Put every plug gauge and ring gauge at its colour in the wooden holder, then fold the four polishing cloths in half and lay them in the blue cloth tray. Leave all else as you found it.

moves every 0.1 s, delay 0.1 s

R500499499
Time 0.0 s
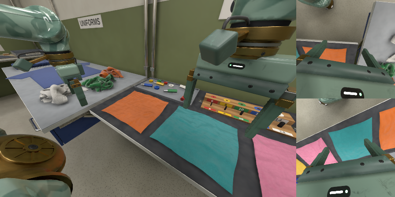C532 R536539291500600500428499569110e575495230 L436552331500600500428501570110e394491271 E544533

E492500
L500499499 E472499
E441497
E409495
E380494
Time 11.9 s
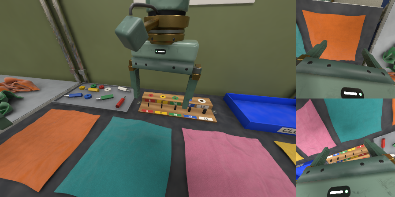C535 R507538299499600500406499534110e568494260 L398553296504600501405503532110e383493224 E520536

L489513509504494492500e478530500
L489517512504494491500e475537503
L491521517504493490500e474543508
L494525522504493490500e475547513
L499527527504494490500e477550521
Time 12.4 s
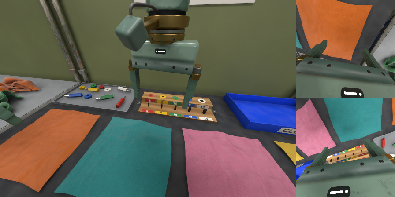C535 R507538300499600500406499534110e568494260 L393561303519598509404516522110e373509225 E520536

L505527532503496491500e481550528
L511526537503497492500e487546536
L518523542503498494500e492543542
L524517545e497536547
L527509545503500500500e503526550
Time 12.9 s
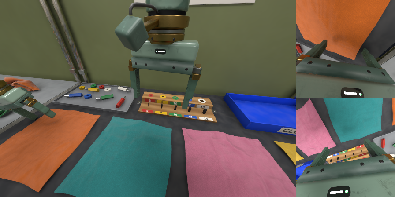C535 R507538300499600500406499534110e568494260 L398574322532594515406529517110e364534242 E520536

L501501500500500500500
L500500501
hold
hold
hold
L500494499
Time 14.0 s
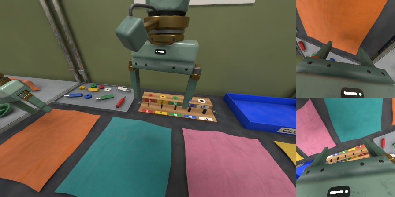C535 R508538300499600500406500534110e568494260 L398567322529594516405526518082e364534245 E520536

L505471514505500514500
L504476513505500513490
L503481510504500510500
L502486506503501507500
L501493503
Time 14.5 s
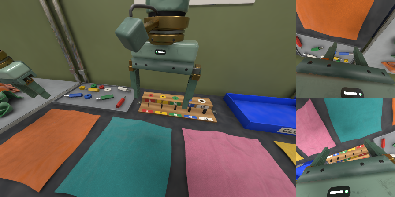C535 R507538300499600500406500534110e568494260 L400554329507597525402503519052e366532256 E520536

L500498500501500501500
L500499499
Le500504502
hold
hold
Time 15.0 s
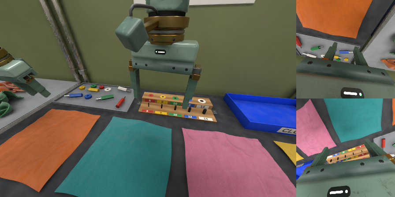C535 R507538300499600500406499534110e568494260 L401553329506596526402501519052e366533258 E520536

hold
R500499499 L501501501
L503504505500500499500
L506508510500499497500e501508508
L509512515500499495500e503511515
L513514521500500495500e504512519
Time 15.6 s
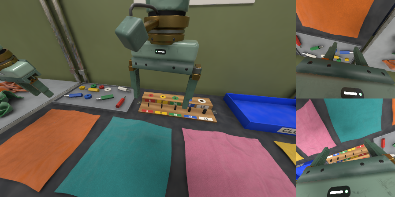C535 R507538300499600500406499534110e568494260 L402555332507596526402503519052e366535260 E520536

L517514525501500496500e506509523
L520513527e508507525
L521510528502500499500
L521506528503500501500e511501526
Re500498499 L519502527504500502500e512496523
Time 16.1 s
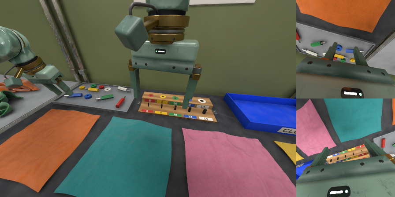C535 R507538299499600500406499534110e568494260 L411562345513595527402508519052e370539273 E520536

Re500499499 L515499523504500503500e511492518
Re500500499 L511497519504500504500e509491514
L508497515504500504500e506492511
L504497508e503494506
L501498503
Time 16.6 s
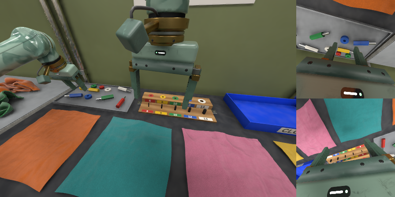C535 R508538300499600500406499534110e568494260 L419563357507594533402501519052e376536283 E520536

L500499500
hold
hold
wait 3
L500498499
hold
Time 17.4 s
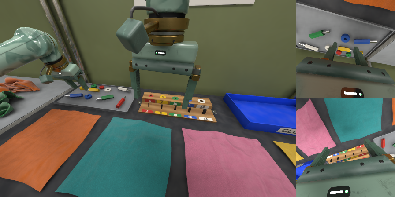C535 R508538300499600500406499534110e568494260 L419562358507594533402500519052e376536283 E520536

L500499499
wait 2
R508500500502499500500 L500501500
R517502501505498500500 L501504502
R527503503508498499500 L502507504
R535504504510497499500 L503509505500500500497
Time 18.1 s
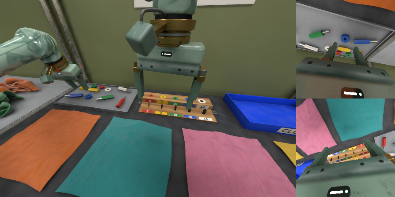C535 R511539300499600503405498533110e572494259 L419563359507594533402500519052e377536283 E520536

R544505505513496499500e545507485 L502509505
R552506505514495499500 L502507504
R555506506515495498500 L502507503
R555506506516495498500 L502507502
R554506505516495498500 L501508501
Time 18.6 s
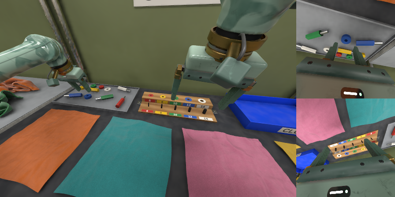C535 R538542304500595531403493523110e602499246 L420568361507594533402500519049e377536285 E520536

R555506506515495498500 L500509501
R555505506515495499500 L500508501
R555505506516495499500 L500508500
R554505505516496498500 L500507499
R554505505516496498500 L500506499
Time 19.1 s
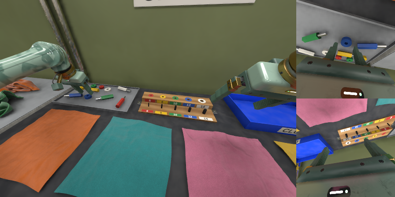C535 R568545308497582557401489511110e624513225 L420573362507594533402500519049e377537284 E520536

R554505506516495499500 L500506499
R553505505515495499500 L500506500
R546503504514496498500 L500505500
R538502503512497499500 L499504499
R529501502509498499500 L499503499
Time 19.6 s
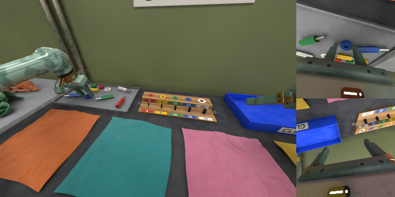C535 R593547311494565576400490500110e632528207 L421576362507594533402501519049e377538284 E520536

R521501502506499499500
R510501501 L500501500
R503500500501500500500
hold
hold
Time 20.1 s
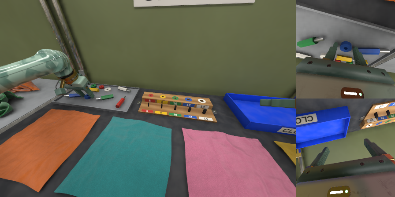C535 R603548312492557582400491497110e633532201 L420577362507594533402500519049e377538284 E520536

hold
hold
R499499499
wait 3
L500499500500500500496
L500500501500500500495
L500500502
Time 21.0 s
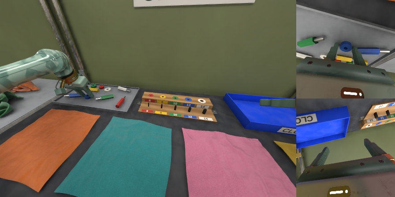C535 R603548312492557582400491497110e633532201 L420577362507594533402501519044e377538284 E520536

L500500502
hold
hold
L500499499501500500460
L500500499501500500460
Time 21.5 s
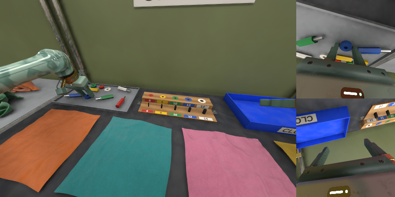C535 R603548312492557582400491497110e633532201 L421577363507594533402501519035e377538285 E520536

L500500499500500501490
L500500500500500501490
L500500500500500500490
hold
hold
